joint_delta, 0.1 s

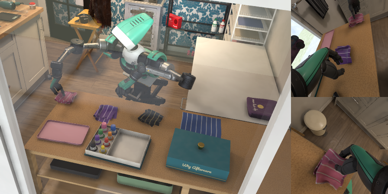R joints 122 29 -97 60 95 -93 96, 679 -167 826, -22 49 -84, 36 -76 -54, 9, tips 15 33 125, 24 55 126, 6 58 125, -10 41 66, -22 39 60. L joints 126 81 -81 126 97 -73 17, 491 228 920, 0 0 -100, -86 51 0, 19, tips 15 -30 124, 23 -63 125, 6 -64 125, -10 -40 66, -21 -39 59. Torso joints 87. Base. Camera 1626 1178 1993, -67 -46 -59, -60 79 7

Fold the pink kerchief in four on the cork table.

R508496481499505507501491t500506500i500493500m500495500r500500499l501500499 L499500499500499501500501t500500500i500499500m500500500r500500500l501500500 B500500500
